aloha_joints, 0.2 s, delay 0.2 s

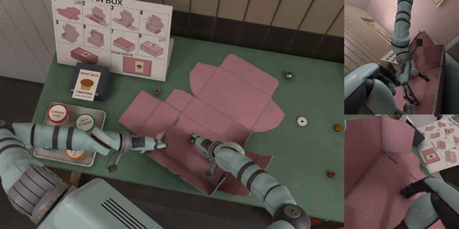R joints 72 28 -97 78 90 -23 -4, 449 29 13, 1 3 -100, 26 97 3, 81, tips 13 -8 103, 18 85 105, 3 86 105. L joints 10 62 -45 129 22 -20 34, 347 132 108, 32 -36 -88, -57 67 -48, 23, tips 13 -15 90, 14 -64 91, 5 -37 62. Torso joints 297. Base. Camera 69 -108 1347, 30 21 -93, 57 -82 0
[0.171, 1.085, -0.793, 2.244, 0.385, -0.355, 0.595, 0.29, 0.013, -0.015, 0.090, 0.014, -0.064, 0.091, 0.005, -0.037, 0.062, 1.253, 0.483, -1.701, 1.365, 1.562, -0.408, -0.079, 1.00, 0.013, -0.008, 0.103, 0.018, 0.085, 0.105, 0.003, 0.086, 0.105, 0.297, 0.000, 0.000, 0.000]

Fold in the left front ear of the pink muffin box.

[0.025, 0.862, -0.729, 2.110, 0.190, -0.260, 0.534, 0.29, 0.013, -0.015, 0.090, 0.013, -0.064, 0.092, 0.005, -0.037, 0.062, 1.230, 0.459, -1.699, 1.319, 1.604, -0.411, -0.139, 0.96, 0.011, -0.002, 0.104, 0.018, 0.087, 0.106, 0.002, 0.091, 0.106, 0.296, 0.000, 0.000, 0.000]
